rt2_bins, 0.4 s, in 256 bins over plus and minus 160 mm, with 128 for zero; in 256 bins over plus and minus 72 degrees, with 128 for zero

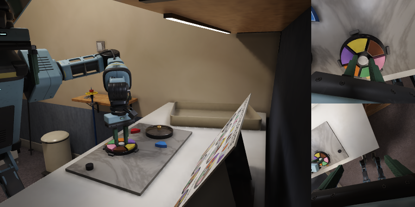R 463 27 1119, 0 0 -100, 0 -100 0, 110. L 417 396 822, 1 0 -100, -30 -95 -1, 31. Base. Camera 1040 -140 1200, -61 75 -26, 78 63 -1

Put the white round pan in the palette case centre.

0 128 128 128 128 128 128 0 128 128 140 128 128 128 193 128 128 128
